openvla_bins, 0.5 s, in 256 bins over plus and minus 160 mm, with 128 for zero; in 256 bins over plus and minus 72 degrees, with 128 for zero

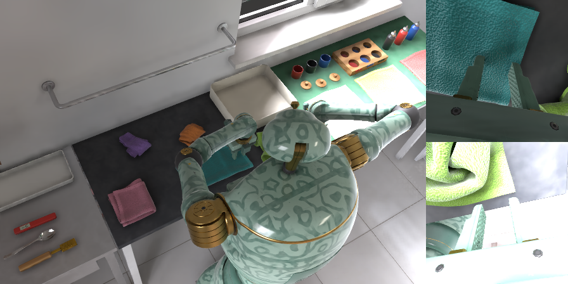R 387 -1 1705, -6 55 83, 87 -37 31, 32. L 106 51 1695, -6 55 83, 88 -37 31, 32. Base. Camera 1451, 6 -56 -83

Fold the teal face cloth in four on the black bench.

128 128 128 128 128 128 74 128 131 132 128 128 128 75 128 128 128
